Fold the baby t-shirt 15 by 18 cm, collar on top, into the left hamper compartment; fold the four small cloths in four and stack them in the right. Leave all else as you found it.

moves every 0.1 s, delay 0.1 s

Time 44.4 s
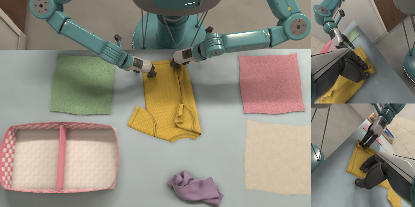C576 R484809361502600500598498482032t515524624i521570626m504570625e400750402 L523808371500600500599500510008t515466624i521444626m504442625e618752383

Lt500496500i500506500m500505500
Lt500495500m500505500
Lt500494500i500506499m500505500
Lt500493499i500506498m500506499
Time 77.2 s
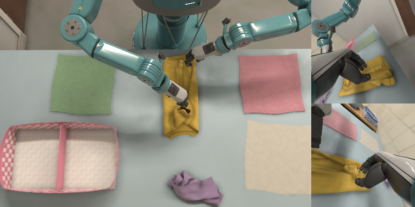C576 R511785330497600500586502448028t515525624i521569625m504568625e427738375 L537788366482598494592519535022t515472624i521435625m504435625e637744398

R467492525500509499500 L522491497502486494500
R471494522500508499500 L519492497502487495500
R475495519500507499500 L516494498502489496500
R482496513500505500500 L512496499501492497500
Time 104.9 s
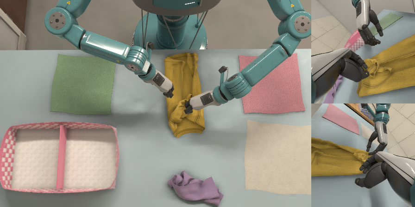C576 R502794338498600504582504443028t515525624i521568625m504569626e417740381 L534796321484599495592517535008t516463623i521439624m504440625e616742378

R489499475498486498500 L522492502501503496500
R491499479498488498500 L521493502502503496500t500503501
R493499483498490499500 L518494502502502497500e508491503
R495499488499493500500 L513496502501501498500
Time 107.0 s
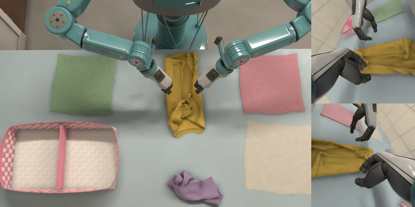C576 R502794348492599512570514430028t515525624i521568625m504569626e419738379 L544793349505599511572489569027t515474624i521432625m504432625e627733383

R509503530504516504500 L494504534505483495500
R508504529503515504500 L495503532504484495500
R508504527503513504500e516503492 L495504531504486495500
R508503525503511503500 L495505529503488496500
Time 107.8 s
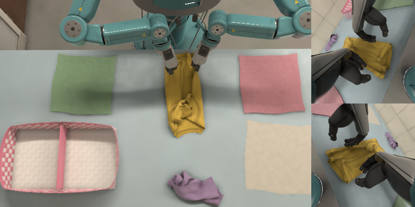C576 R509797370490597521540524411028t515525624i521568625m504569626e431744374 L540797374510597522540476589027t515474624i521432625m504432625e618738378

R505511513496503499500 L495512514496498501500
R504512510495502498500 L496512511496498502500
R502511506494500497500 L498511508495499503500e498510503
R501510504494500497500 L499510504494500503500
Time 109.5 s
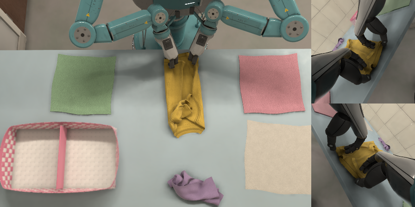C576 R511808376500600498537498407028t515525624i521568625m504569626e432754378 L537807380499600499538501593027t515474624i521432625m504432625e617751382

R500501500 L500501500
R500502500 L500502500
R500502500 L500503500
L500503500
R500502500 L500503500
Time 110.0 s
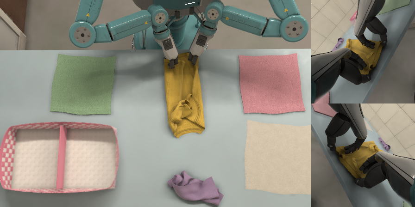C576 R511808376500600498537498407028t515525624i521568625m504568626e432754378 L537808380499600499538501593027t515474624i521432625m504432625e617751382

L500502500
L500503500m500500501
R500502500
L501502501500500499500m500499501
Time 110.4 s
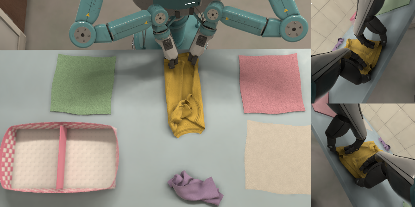C576 R511808376500600498537498407028t515525624i521568625m504568625e432754378 L537809380499600499538502593026t515474624i521433625m504433625e617752382

Li500499501
hold
Ri500501501
Rm500501500 Lm501498501
hold
R500503500t500505500i500495500m500495500 L500503499t500494500i500506500m500505500
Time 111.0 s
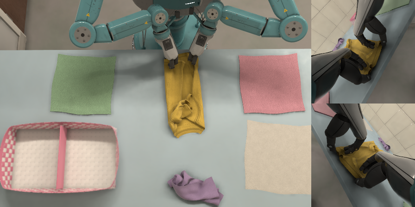C576 R511808376500600498537498407028t515525624i521568626m504568625e432754378 L537808380499600498538502593027t515474625i521432626m504432625e617752382

R500503498i500494500m500496500 L500503498
R501503498t500505500i500494500m500496500 L500503498i500506500m500505500
R501503498t500505500i500493500m500496500 L500503498t500495500i500506500m500505500
R500503498t500504500i500493500m500496501 L499503498t500495500i500506500m500505500
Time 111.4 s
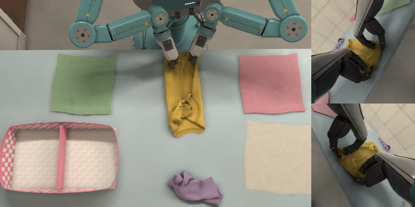C576 R512808375500600497537497407016t515531624i521561626m504563625e432754378 L537808379499600498538502593014t515468625i521439626m504439625e617752382

R500503498t500505500i500493500m500496501 L499503498t500495500i500507500m500505500
R500504498t500505500i500492499m500495500 L500503498t500495500i500507500m500505500
Rt500505500i500492499m500495500 Lt500495500i500507500m500505500
R499503501t500505500i500493499m500495500 Lt500495500i500508499m500505500
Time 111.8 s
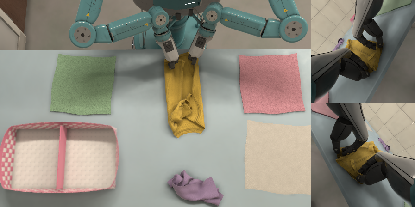C576 R512808374501600497537497407005t515535625i521554626m504557625e432754378 L536808378499600498538502593003t515463625i521445626m504444625e616751382

Rt500506499i500497499m500495500 Lt500494500i500507498m500505500
Rt500507499i500499499m500495500 Lt500493499m500505500
Rt500504499m500495500 Lt500492499m500506500
Rt500503499m500495500 Lt500491497i499504499m500502499
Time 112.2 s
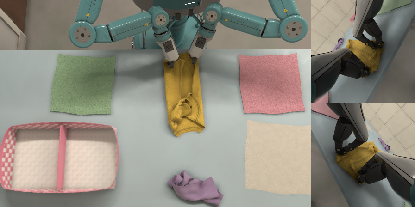C576 R512808374500600498537498407001t516536626i521551626m504552626e432754378 L536808378499600498538502593000t515461626i521453625m504449626e616751382

Rt501515495i499490496m500496498 Lt502479492i498511495m500506496
Rt502527490i498483493m501493496 Lt503468485i497518491m501510494
Rt504537483i497478489m501491494 Lt505465483i498521489m501511494
R500503500
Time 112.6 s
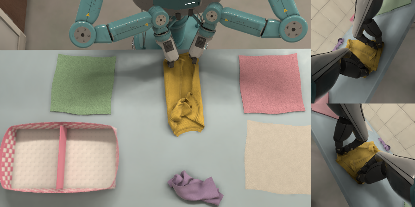C576 R512808374500600498537498407000t516536625i522549625m504551625e432754378 L536808378499600499538502593000t514459625i520453625m504449625e616751382

Lt505466483
hold
R500501499502500500500 L501501499501500500500
R500498498504500501500 L501498498503500499500
R501494496506500503500 L500493495506500498500
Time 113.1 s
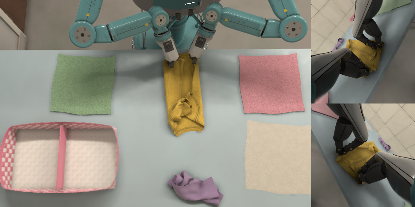C576 R512808374500600500537500407000t516537625i522550626m504551625e432753378 L536808378500600500538500592000t514459625i521454624m503449625e617751381

R501488494509500504500 L500487493509500496500
R501484493511500504500 L500482492511500496500
R501482492512500504500 L500479491512500496500
R501481491511500504500 L500479490511500496500
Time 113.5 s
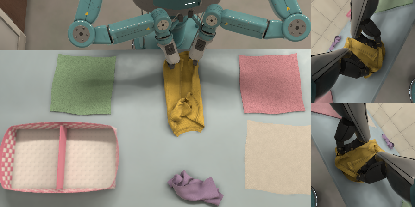C576 R512804372495599511537512408000t516537625i522550626m504551625e433749376 L537804376504599511538488592000t514458625i521454624m503449625e616745379

R502481490509500503500 L500480490509500496500
R501483490506500502500 L500481489506500497500
R501485488503500501500e502485496 L500483487503500499500e499483496
R501485484502500501500 L501484484502500500500
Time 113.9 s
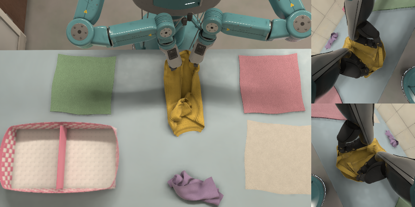C576 R512795368491596525536527411000t516537625i522550625m504550625e434741372 L537794372510596524537474589000t514458625i521454624m503449626e615735376

R501485481 L502484479502500499500
R501485478501500501500 L502483475
R501484475501500501500 L501483473501499499500
R502485474501500501500 L501483472501499499500
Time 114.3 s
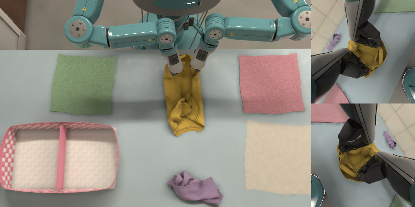C576 R513789360490596527536529411000t516537625i522550625m504550625e435736371 L538787363510596526537472589000t514458625i521454624m503449626e615730375

R502485474 L501484471501500499500
R501486474500500501500 L501485471501500499500
R501487475500500501500 L501486472501499499500
R501489477 L501488475
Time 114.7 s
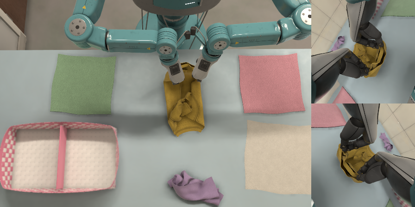C576 R513782348490595529536531412000t516537625i522550625m504550625e437733370 L538780350510596528537471588000t513457625i521454624m503449625e614727374

R501491481 L501490479501499499500
R501493485 L500493483
R501495490500501502500 L500495488t507472486
R501497494 L500497493
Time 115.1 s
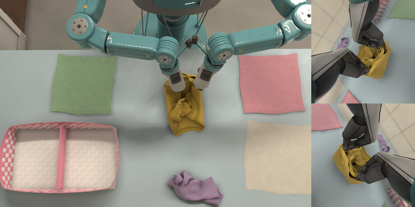C576 R513779341490595529536531412000t516537625i522550625m504550625e439731369 L538776343510595528537470588000t512453623i521455624m503450625e612726373

L500499498
hold
hold
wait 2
R500500497499501499500 L500500496501498501500e498496499
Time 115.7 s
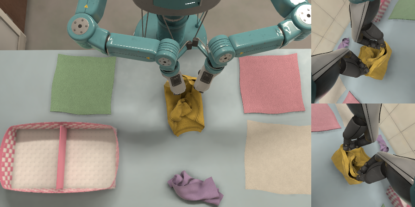C576 R514778340490595530536531412000t516537625i522550625m504550625e440731369 L538775341510595528537470588000t512453623i521455624m503450625e612725373

R500500493499502496500 L501499492501497503500
R499499490500503494500 L502499488501497505500
R499499487500504494500 L502500485501497506500
R499500485499502495500 L502501483500498505500
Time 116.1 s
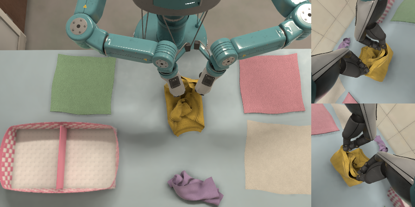C576 R514777336497595530535529411000t516537625i522550625m504550625e438732370 L539775337503595530536471589000t512453623i521455624m503450625e613726374

R500502484499501497500e500500500 L501502482500499503500
R500504482499501498500e503499499 L501505481500500502500
R501505481499500498500 L501506479499500502500
R501507480 L502508478
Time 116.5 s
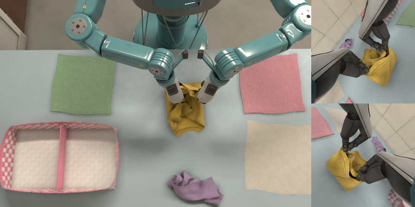C576 R514779329502596528535526410000t516537625i522550625m504550625e439733369 L539776329498595530536472589000t512453623i521455624m503450625e611727373

R501508479499500499500 L502509478499500501500
R501509479 L502510478499500501500
R501509480499501499500 L502510479
R501509482 L501510481
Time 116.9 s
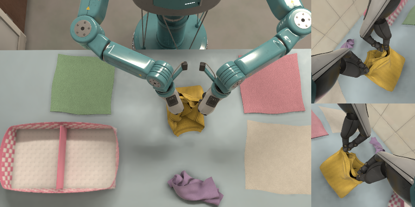C576 R514782320503596528535525410000t516537625i522550625m504550625e443735369 L539780319497596529536474589000t512453623i521455624m503450625e607730371

R500509484499500499500 L501510482499499501500
R500510485 L501510484
R500511486499500499500 L502511486498500500500
R501511487 L501513486
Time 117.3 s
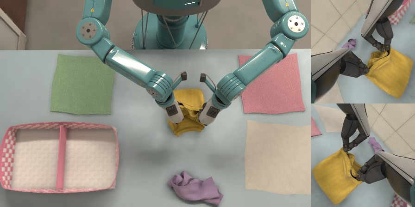C576 R514786313504596527535524410000t516537625i522550625m504550625e447737368 L540784312496596529536475590000t512453623i521455624m503450625e603732370

R501512487499500500500 L501515486499500500500
R500514486498500500500 L501516486499500501500
R500515487 L501516486
R500515488 L501517487499500500500
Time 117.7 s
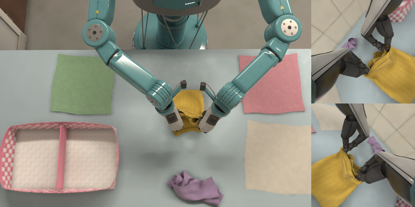C576 R515791308505596526536523409000t516537625i522550625m504550625e451738368 L540790307496596528536476590000t512453623i521455624m503450625e600735369

R501515488499500499500 L501516488
R501514489 L501515489498500500500
R501513490499500500500 L501514490
R500510492 L501513492
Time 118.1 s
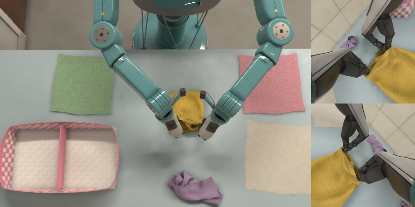C576 R515798303506597525536522409000t516537625i522550625m504550625e458741368 L541798301495596526536477590000t512453623i521455624m503450625e594739369

R500509494499500500500 L500510494
R500507495 L500507496
R500504497 L500505497
L500502498
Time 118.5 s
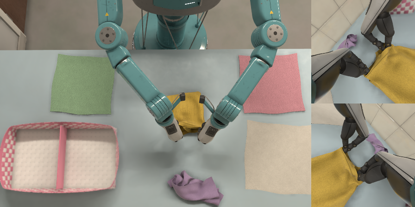C576 R515801300506597524536521409000t516537625i522550625m504550625e460742369 L541801299495597526536478590000t512453623i521455624m503450625e591740369

hold
hold
L500500500
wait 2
R501500499
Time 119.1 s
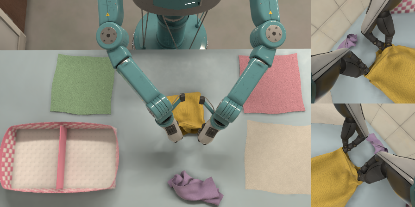C576 R515802300505597524536521409000t516537625i522550625m504550625e461742369 L541802298495597525536478591000t512453623i521455624m503450625e590741368

hold
hold
hold
R500500500499500500500 L500500500499500501500t507474486i497518490
R501500499499500499500t502525489i498487494m500497497 L499500499498500501500t505484492i499508496m501504496
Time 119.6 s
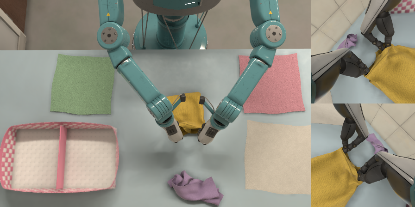C576 R515802300505597524536521409000t516537625i522550625m504550625e461742369 L541802298495597525536478591000t512453623i521455624m503450625e590741368

R501500498498500499500t500506496i499503499m500508500 L499500498498500501500t504504499i500493500m500493499
R501500498497500499500t499492499i499514501m500512500 L499499497497500501500t504515501i500483502m500489501
R501500497497500499500t499489500i497518501m500515501 L499499497496500502500t503520502i499483501m500485501e506498500
R501500497497500499500t499487501i498515499 L499499497496500502500t503520503i500486501m501489501
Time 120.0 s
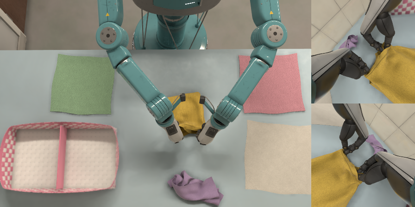C576 R515802299507597521536518408003t516538624i523554625m504557624e460743369 L541802297494597522537482591000t513454622i522449624m503444624e591741369

R501499497497500498500t500494500i499506499m500505501 L500499497496500502500t500510501i499493500m501494500
R500499497497500498500t500499500i500500499 L499499497496501502500i499496500
R500495497497500499500 L500495498
R500491498497500500500m500499500 L501490498498500501500
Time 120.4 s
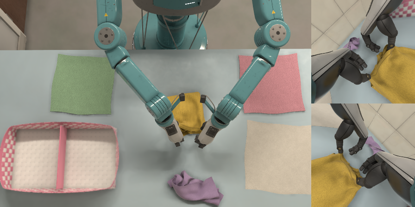C576 R516801297509598517536513408026t515527624i521567625m504567625e458743369 L540801296491598516538488592023t515473624i521435625m504434625e594741369

R499484498498500499500e492491498 L501484498498500501500
R498481498498500499500e491489497 L502481498498500501500
R498481499498500499500 L502481499498500501500
R499484500498500499500 L503484500497500501500
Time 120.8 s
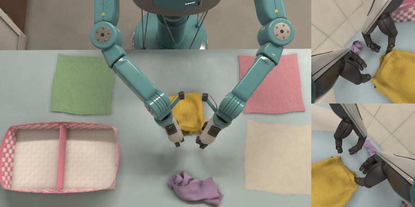C576 R516794296510599513537508407024t515527624i521566625m504566625e454740368 L541794295490599513538492592024t515473624i521434625m504433625e598738369

R498489503497500499500 L503489503497500501500
R497492508496500499500 L503493508496500501500
R494494514495500499500 L503495516495500501500
R493495520494500499500 L503495523495500501500
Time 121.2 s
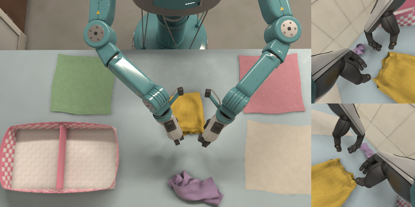C576 R514790298511599508537503407024t515527624i521566625m504566625e446739369 L542790297488599507538498593024t515473624i521434625m504433625e605737372

R492496526494500499500 L504496529494499501500
R490496530494500498500 L504496534493499501500e533499517
R489496533493500498500 L504496537493500502500
R489496535493500499500 L504496539493501502500
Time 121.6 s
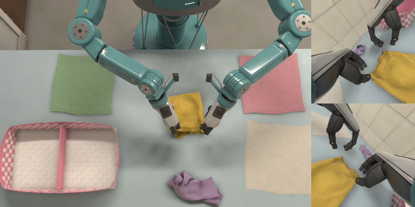C576 R511788308513599499536494407024t515527624i521566625m504566625e435741372 L543788307487599499537506593024t515473624i521434625m504433625e616737376

R490498536493500499500e471504514 L504497540493500501500
R490498536493500499500 L503497540494500501500
R490498534494500499500 L503498538494500501500
R491498531495500499500 L503499535494500501500
